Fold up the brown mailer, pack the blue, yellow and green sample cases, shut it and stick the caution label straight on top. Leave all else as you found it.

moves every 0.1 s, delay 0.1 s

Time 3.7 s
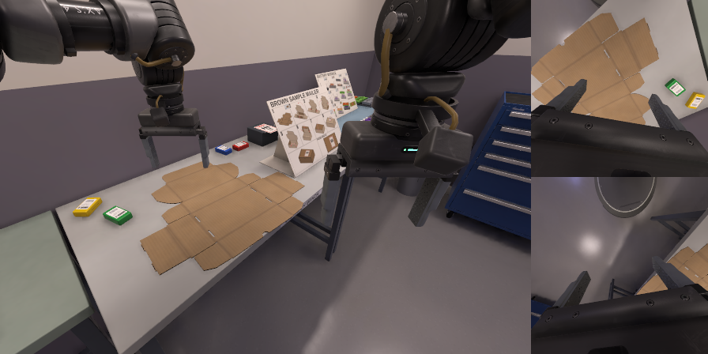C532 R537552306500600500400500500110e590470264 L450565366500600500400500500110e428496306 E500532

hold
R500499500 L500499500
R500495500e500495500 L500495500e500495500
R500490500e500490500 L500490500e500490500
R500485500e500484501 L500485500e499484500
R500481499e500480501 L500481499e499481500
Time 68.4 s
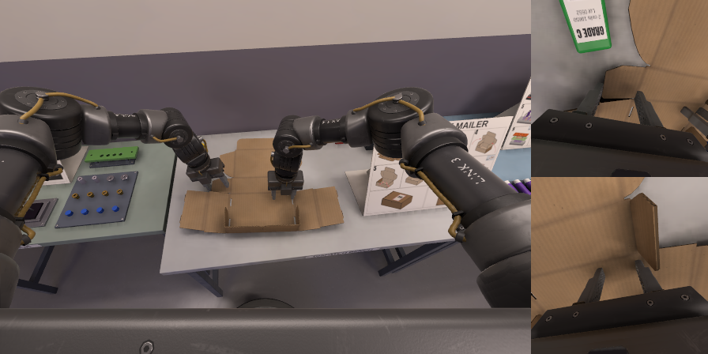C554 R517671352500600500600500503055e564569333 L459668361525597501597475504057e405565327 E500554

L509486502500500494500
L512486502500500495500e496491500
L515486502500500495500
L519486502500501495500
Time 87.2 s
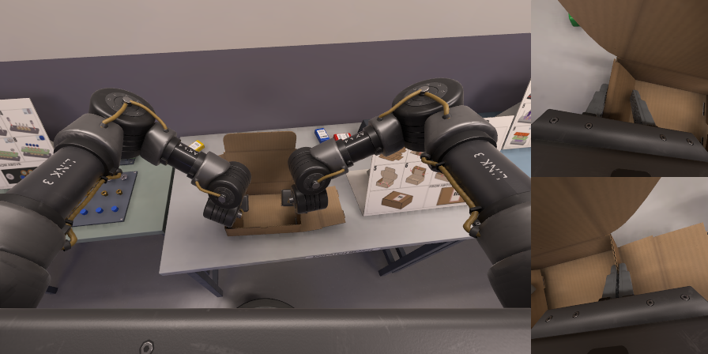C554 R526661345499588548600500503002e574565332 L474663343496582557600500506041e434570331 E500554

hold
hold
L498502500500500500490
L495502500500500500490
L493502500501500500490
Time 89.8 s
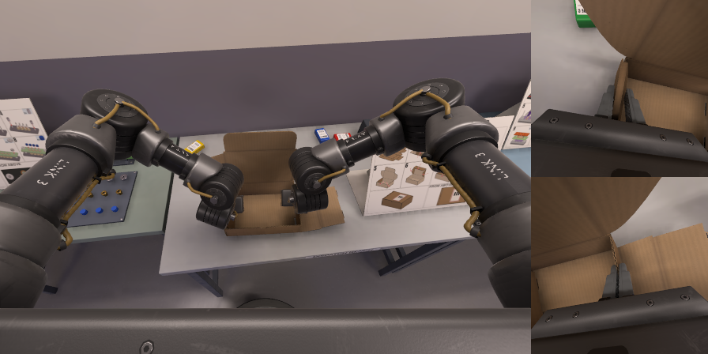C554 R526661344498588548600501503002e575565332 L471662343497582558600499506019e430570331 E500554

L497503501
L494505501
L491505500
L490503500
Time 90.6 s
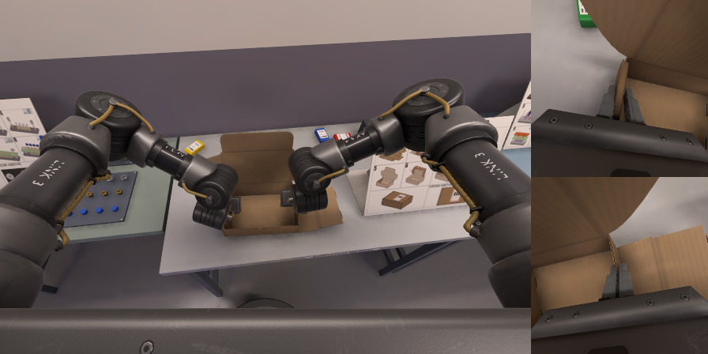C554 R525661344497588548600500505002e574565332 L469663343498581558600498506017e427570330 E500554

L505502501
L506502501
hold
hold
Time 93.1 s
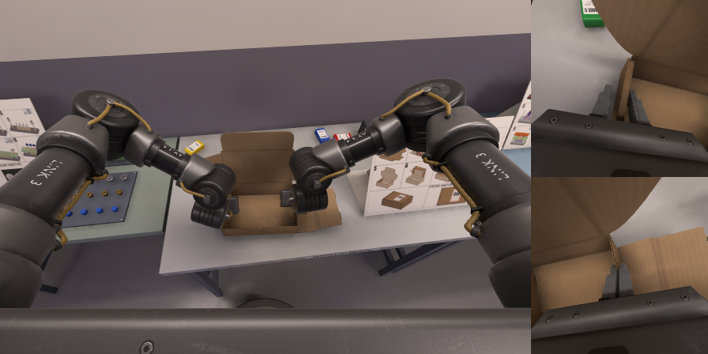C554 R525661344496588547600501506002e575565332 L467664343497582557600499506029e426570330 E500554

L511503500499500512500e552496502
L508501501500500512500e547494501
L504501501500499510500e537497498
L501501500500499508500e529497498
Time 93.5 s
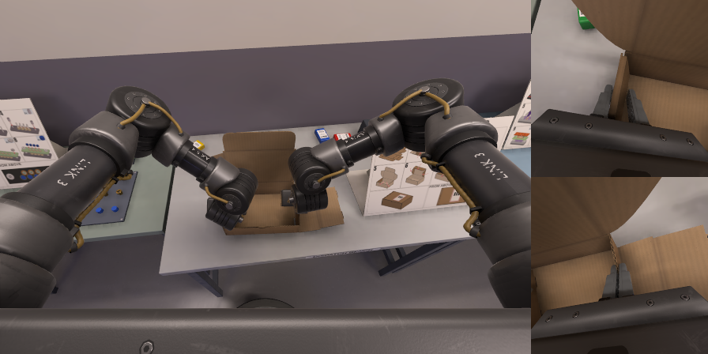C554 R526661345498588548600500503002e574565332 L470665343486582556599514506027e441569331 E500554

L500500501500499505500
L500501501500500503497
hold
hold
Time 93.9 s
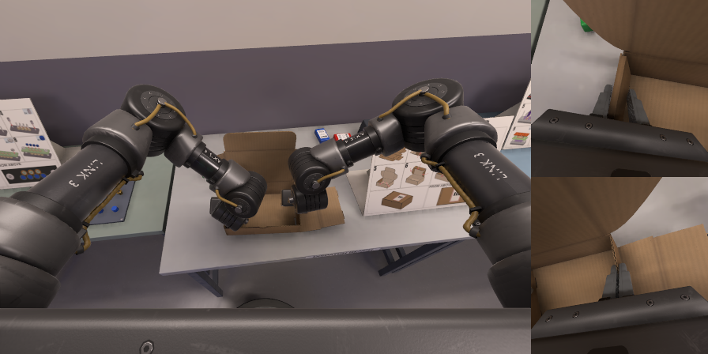C554 R526661345499588548600500503002e574565332 L470665343481581556598519506028e448568331 E500554

hold
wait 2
L499500501500500500490e503496500
L497500501500500500490e504494500
L497500501500500500490e503495500
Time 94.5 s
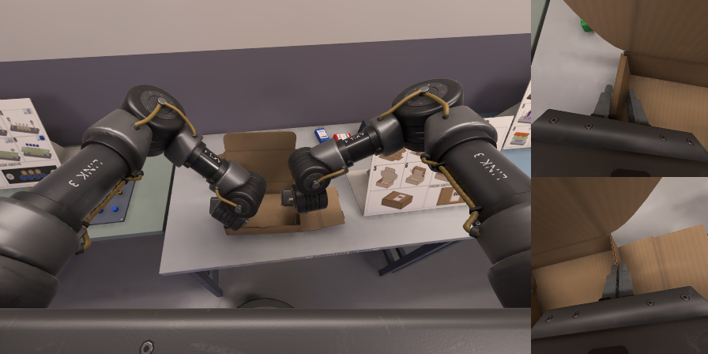C554 R526661345499588548600500503002e574565332 L470665343481581556598519506024e448567331 E500554

L498500501500499500490
L500500501501499497491
L500500501501499495492
L500500501501500494492
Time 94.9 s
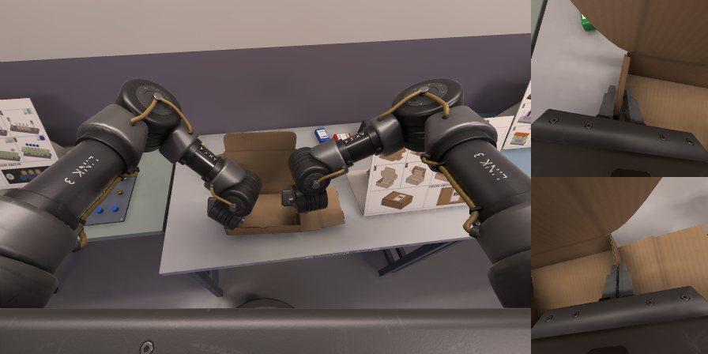C554 R526661345499588548600500503002e574565332 L469665342484582555599515506016e446565331 E500554

L501500501501499494500
L501500502501499493500
L501500502501499493500e478504500
hold
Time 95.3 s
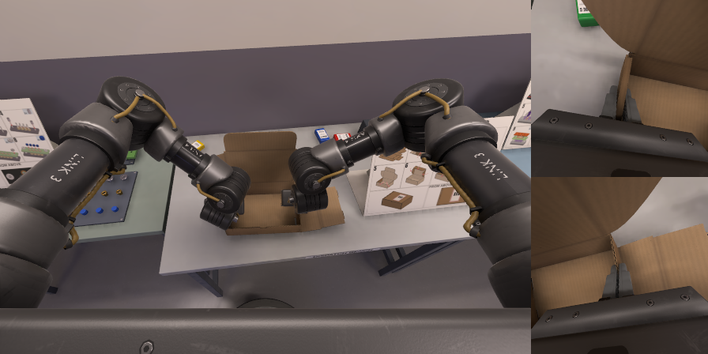C554 R526661345499588548600500503002e574565332 L470664342494583556600504506010e438565332 E500554

hold
hold
L501504501e498508499
L500509500e495515497
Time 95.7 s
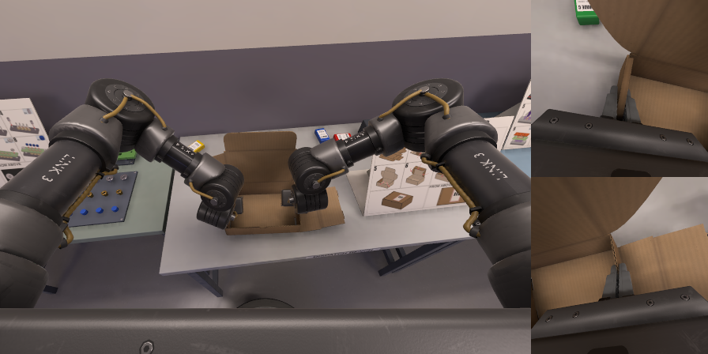C554 R526661345499588548600500503002e574565332 L470664343496583556600501506009e434566332 E500554

L500513500e492519497
L500516500e494521495
L500519500e494522495
L499521500e495524494
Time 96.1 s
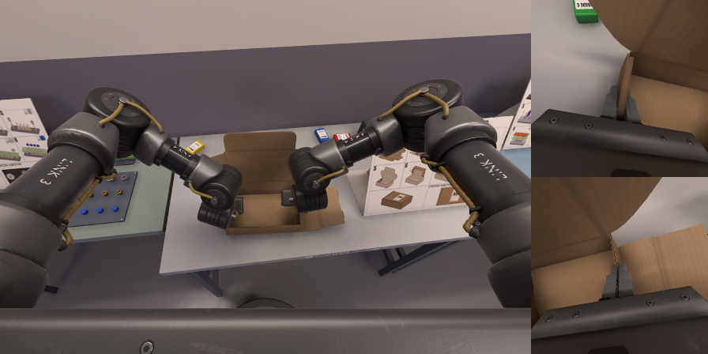C554 R526661345499587548600500503002e574565333 L470666343496583556600501505010e431569331 E500554

L499521500
L499519501
hold
hold
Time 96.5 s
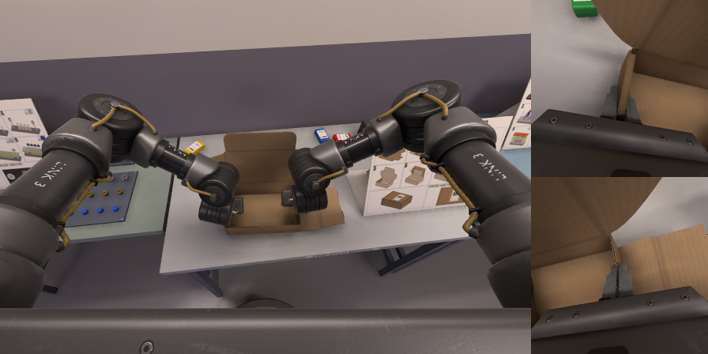C554 R526661345499587549600500503002e574566333 L470667343497585552600501505010e427571331 E500554

R498502500498499500528
hold
hold
hold
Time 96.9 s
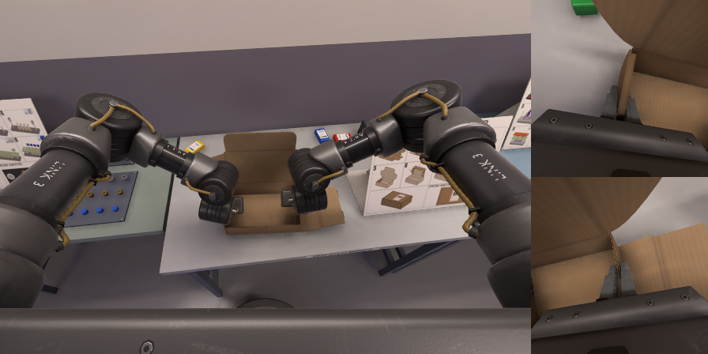C554 R526662345499588548600500503015e574566333 L470667343497586551600501505010e427571331 E500554

hold
hold
R500499501 L499515503
R500493498 L499510503
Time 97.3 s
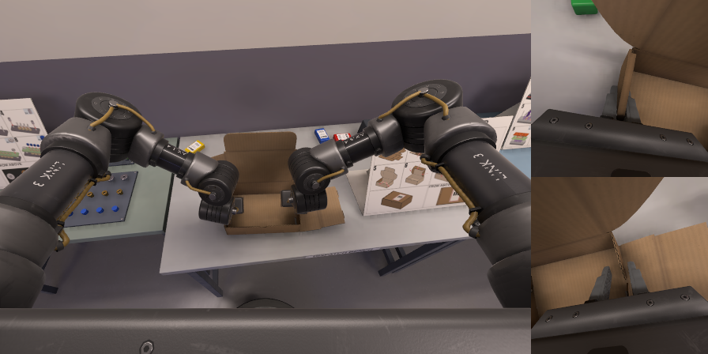C554 R526662345499588548600500504030e574566333 L470667342497586551600501505010e427571331 E500554

R501487495500500500500 L499504503
R500483492 L499503503
R501481490
R500481490e490480504
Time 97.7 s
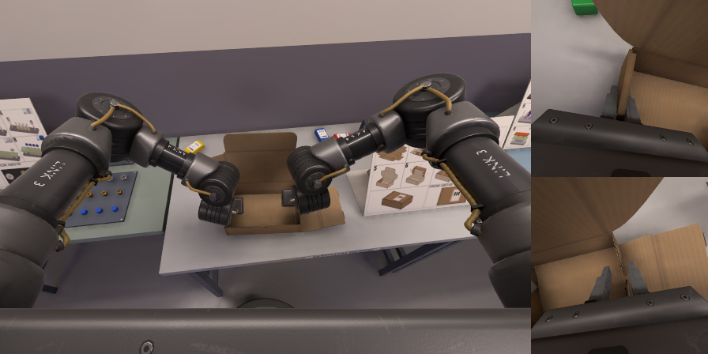C554 R526657342498588548600500504030e573562333 L470667341497586552600501505010e428571330 E500554

R504481491e488474502 L498506504
R518481492503500500500e496471502 L493506504
R536480495505499500500e517475499 L486506503
R549488503505499500500e548490495 L480506503
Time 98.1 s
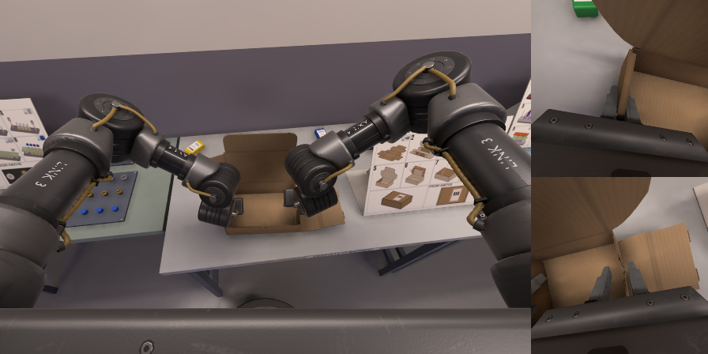C554 R528650338498587549600500504030e570554334 L470667342497585553600500506010e428572330 E500554

R554500512e578507488 L479507502
R554507519 L479506503
R554511520 L480507502e482510495
R552510521 L484506502505501501500e486511494
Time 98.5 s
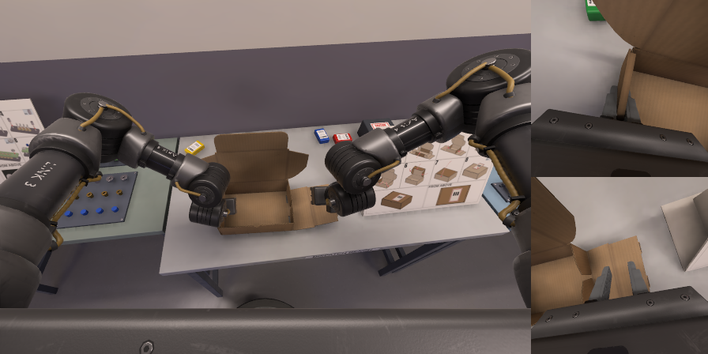C554 R548648341498585553600500505030e595553330 L463667342496585553600500507010e421570330 E500554

R549510519
R532506513
hold
R500501502
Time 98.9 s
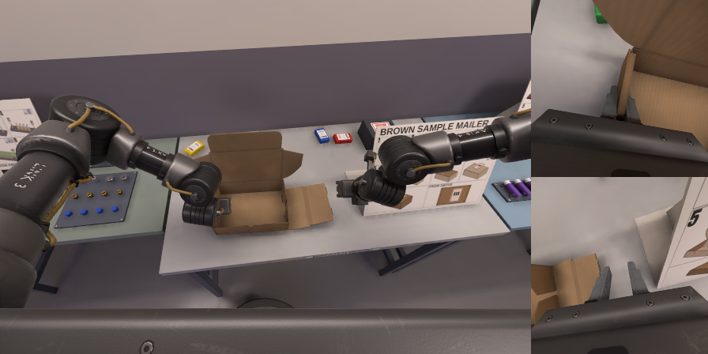C554 R566651348498585553600500504030e621557316 L460666342496584553600500507010e416571329 E500554

hold
hold
R500515504500499500530
R501530507
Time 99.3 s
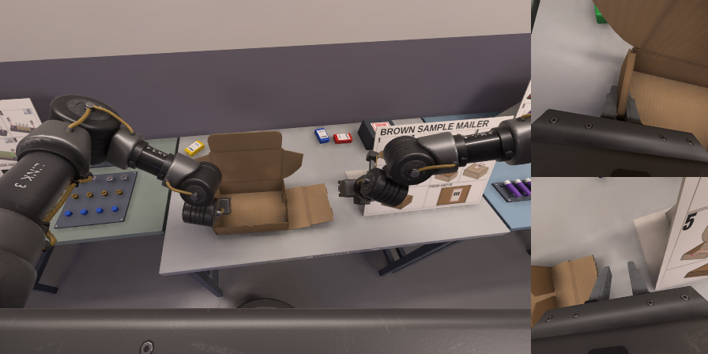C554 R566651348497585553600500505030e623557315 L461666342496585553600500507010e417571329 E500554

R501538508500499500500e501527495
R499533507500498500500e500521497
R493519504500498501500
R486504501500499503500
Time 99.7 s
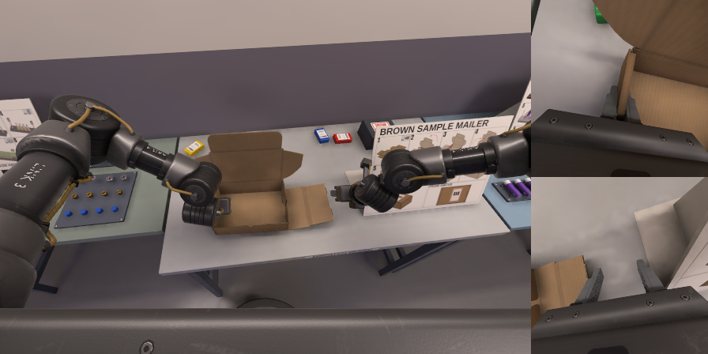C554 R567663351497585552600500506060e623566313 L460666342496585553600500507010e416571328 E500554

R483491500500500507500
R483485499499500510500
R482482500499500513500
R478481499499500515500
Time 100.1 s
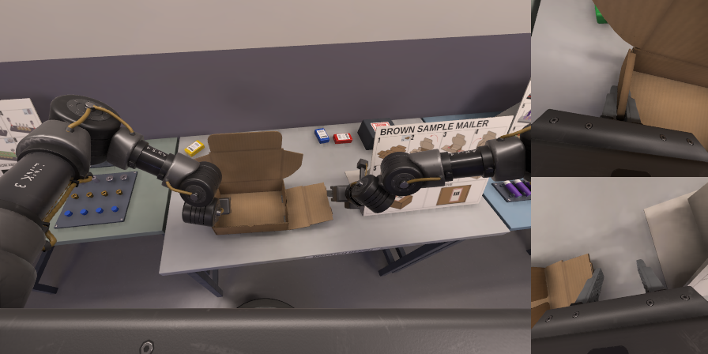C554 R562662351490585552599508507059e624566313 L460666342496585553600500507010e417571329 E500554

R473482499499500516500
R469484498499499516500
R466487498499499516500
R467490498499500515500e499506499
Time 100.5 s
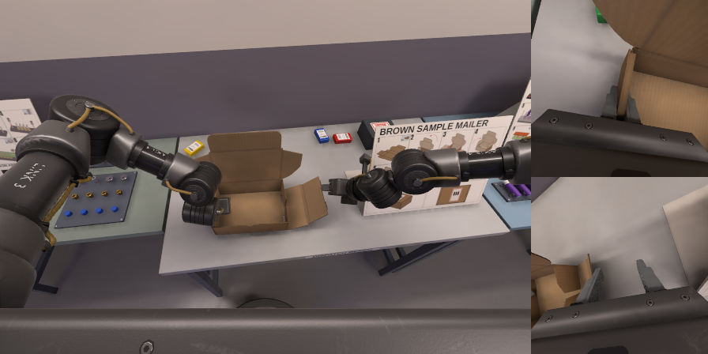C554 R553654350473581551596528507059e629566309 L460667342496585553600500508010e416571329 E500554

R466496498499500513500 L498506502
R465501498499499511500
R464504498499499509500
R465503499499500506500
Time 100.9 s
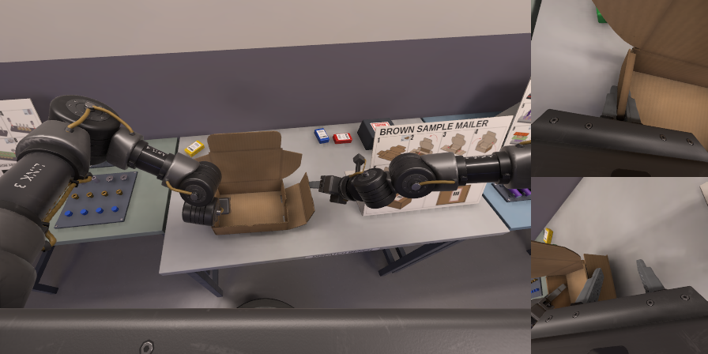C554 R541651350458576550589545506060e628569309 L460667342496585553600500508010e416571329 E500554

R468501499
R468502498
R468502498500499500500
R468501499e472503518
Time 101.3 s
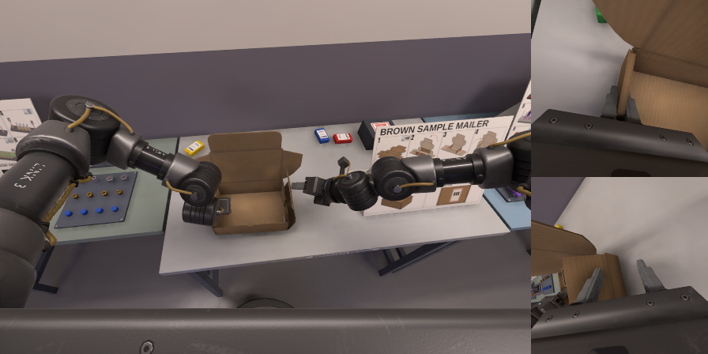C554 R529652349454574550586550506060e620573313 L460667342496585553600500508010e416571329 E500554

R469502499
R469502499500500499500
R471505498500500494500
R478507499500500488500
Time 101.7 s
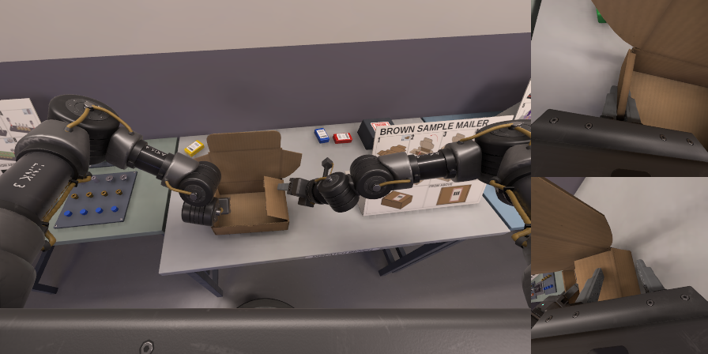C554 R517652348454574550586550506059e610575319 L460666342496585553600500508010e416571329 E500554

R486508500501499483500
R493507501501500480500 L498506502
R498507502501500479500
R499507502501500478500
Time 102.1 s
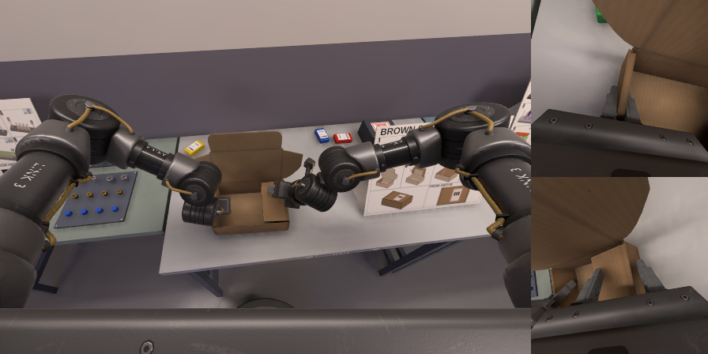C554 R512655347468580550594533507060e592572328 L460666342496585553600500507010e417571329 E500554

R500507502502500478500e432489510
R500507502502501479500
R500504502501501485500
hold
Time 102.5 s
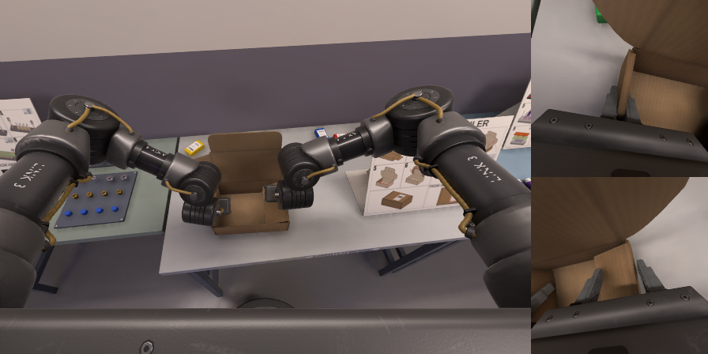C554 R511657347490585552599507508060e568568332 L460667342496585553600500507010e416571329 E500554

hold
hold
R503505502501500499480
R504509502
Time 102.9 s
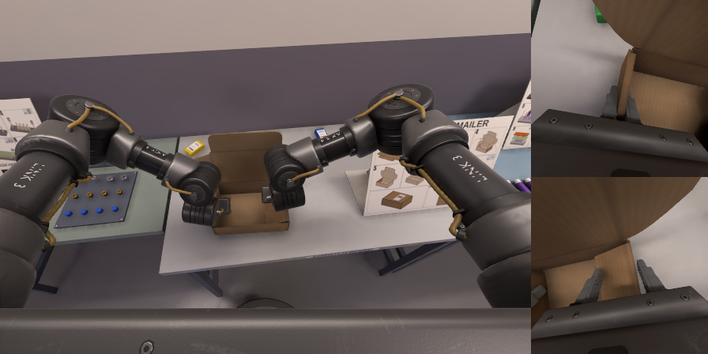C554 R511657347496585552600501507060e563567332 L460667342496585553600500507010e416571329 E500554

R504512502502500500500
R502513501
R502513500502500500500
R503512501
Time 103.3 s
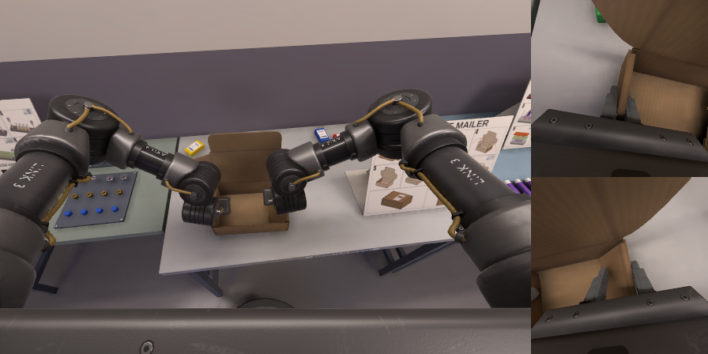C554 R512660348496584554600500507041e564570332 L460667342496585552600500507010e416571328 E500554

R502508501
hold
hold
hold
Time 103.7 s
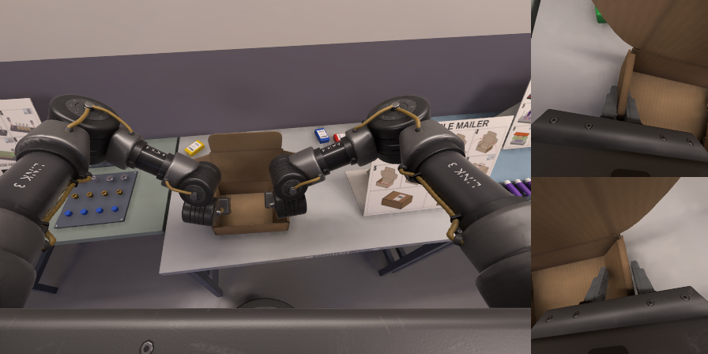C554 R513663348496583555600500507041e564572331 L460667342496585553600500507010e416571329 E500554

R504502501501500496488
R507504502502500492500
R507504502502499490500e476499498
R506503502502500490500e472496498
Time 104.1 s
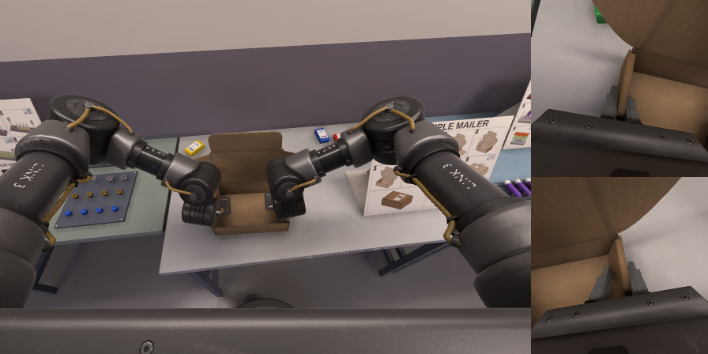C554 R515664348500582557600494507030e562573331 L460667342496585553600500507010e416571329 E500554

R506503502501500490500e473495498
R506503502501501490500e474496498
Re482498498
hold
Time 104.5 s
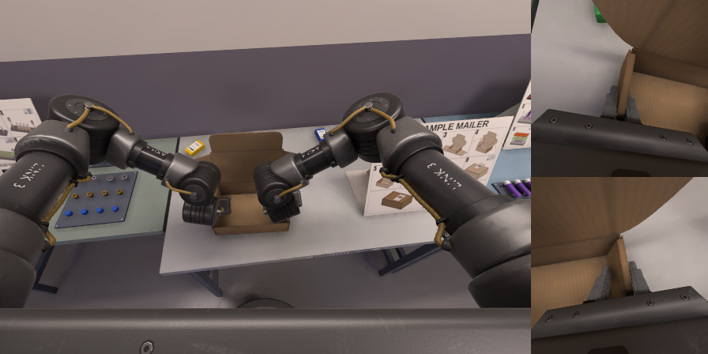C554 R516664348508581558598484508034e553571331 L461667342497585552600500506010e417571329 E500554

R505504502500500497493
R505504502500500497504
hold
hold
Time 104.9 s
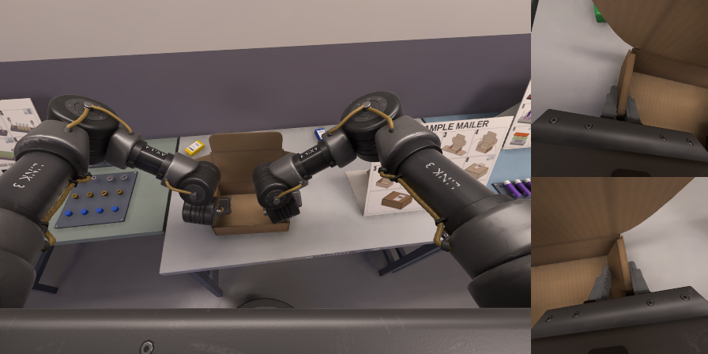C554 R515664348508581559598484508032e552570331 L461667342497585552600500506010e416571329 E500554

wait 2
R507503502500501496490
R508503502e494496501
R509503502499501497500e495495500
R508503503499501498490
R507503503499501500490
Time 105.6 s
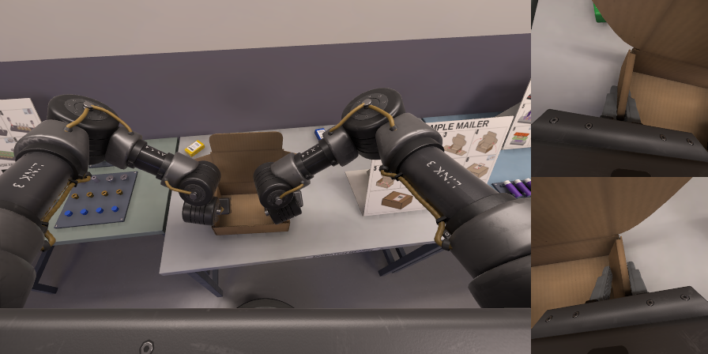C554 R516664348507581559599485509028e552569331 L461667342497585552600500506010e416571329 E500554

R505503503499501502490
R504503502499501504490
R503503502499501506491
R501502502499501507492
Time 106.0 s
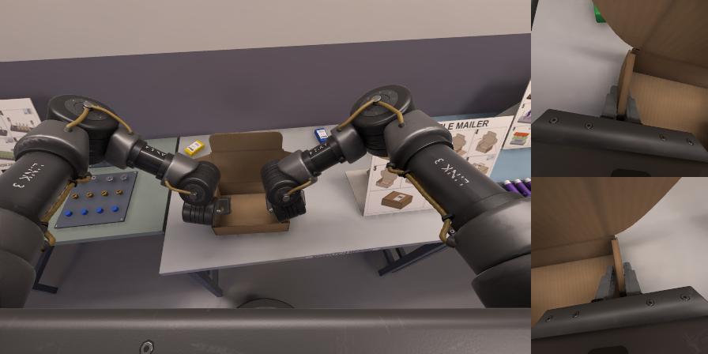C554 R517664348503582558599491508016e557568332 L461667342497585552600500506010e416571329 E500554

R500502502500501506500
R500502502500500504500
R500502502500500501500
hold
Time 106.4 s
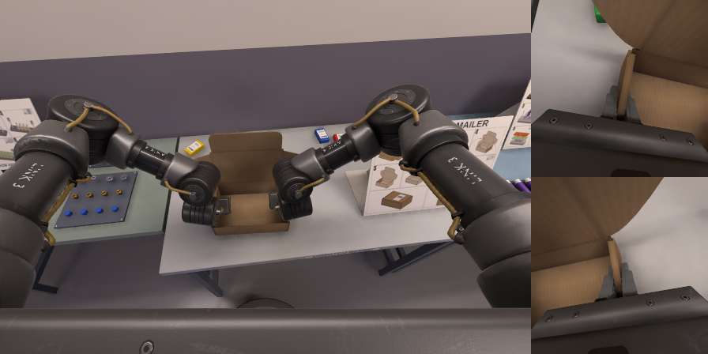C554 R517664348496582557600500507009e564568332 L460667342497585553600500506010e416571329 E500554

hold
hold
R500506501 L497508502
R500511501 L497511502
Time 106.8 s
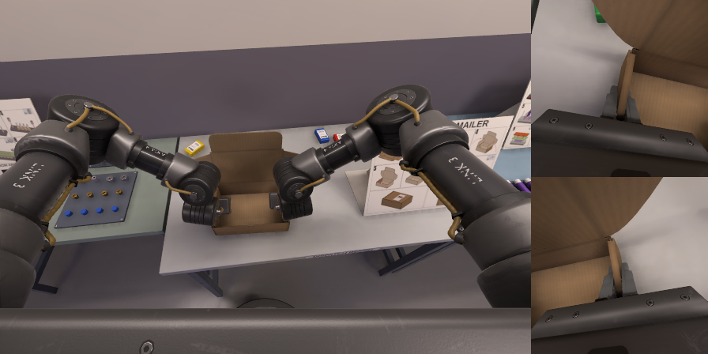C554 R517664348496582557600500507009e564568332 L460667342496585553600500507010e416571329 E500554

R500515501 L497514502
R500517500499500500503 L497516501e500522494
R500519500499499500497 Le500523494
R500522500e506519496 L497517501
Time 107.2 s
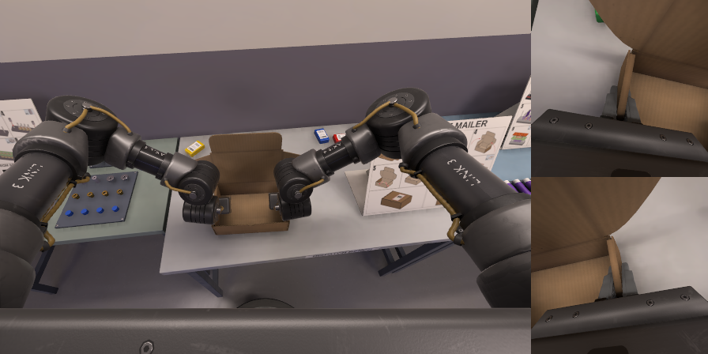C554 R516666349496582557600500507010e564570333 L460667343496585552600500507010e415572329 E500554

R500520501501499500497
hold
hold
L497516502
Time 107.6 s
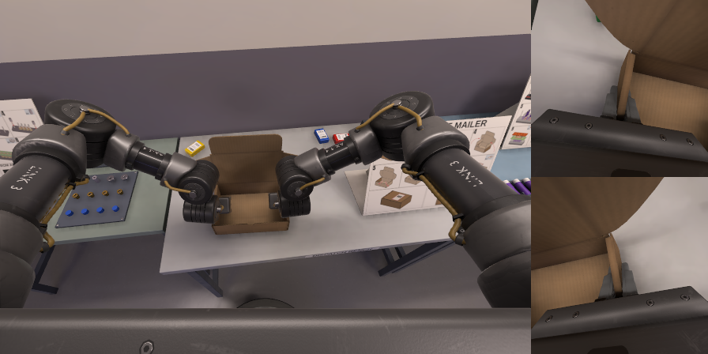C554 R516667349496584553600500507010e566571333 L460667343496585552600500507010e414573329 E500554

R500516503
hold
hold
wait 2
R500508503 L497508502
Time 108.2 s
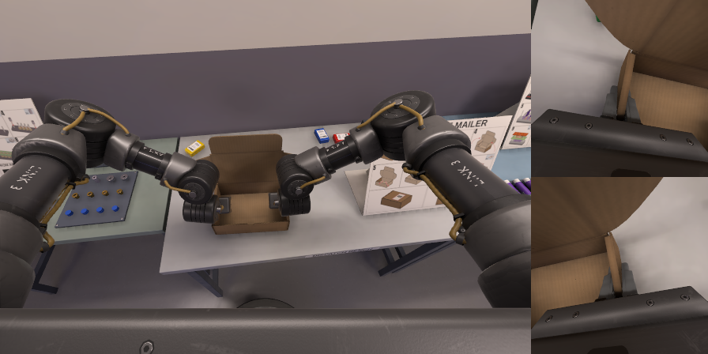C554 R517667349496585552600500507010e566571333 L460667343496585552600500507010e414573329 E500554

R500502503 L497502502
R500500503 L497500502
hold
hold
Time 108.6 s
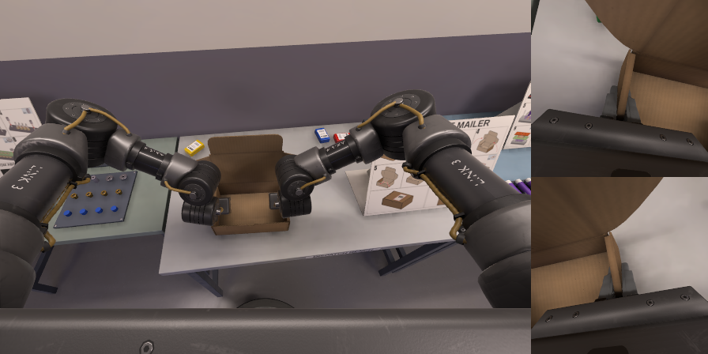C554 R517666347496585553600500507010e566570331 L460666341496585553600500507010e415572328 E500554

hold
hold
L498505501
R500504500 L498504499 B503500500
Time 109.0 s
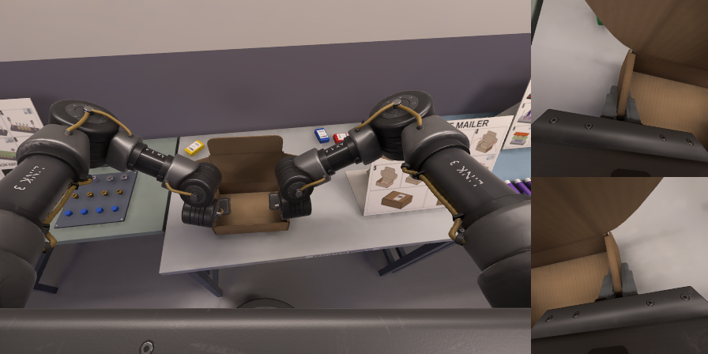C554 R517666348496584554600500507010e566570332 L460666342496584554600500507010e416573328 E500554

R500504497 L498504496 B506500500
R500505495 L498505494 B508500500
R500505493 L498505492 B510500500
R500505491 L498505490 B512500500
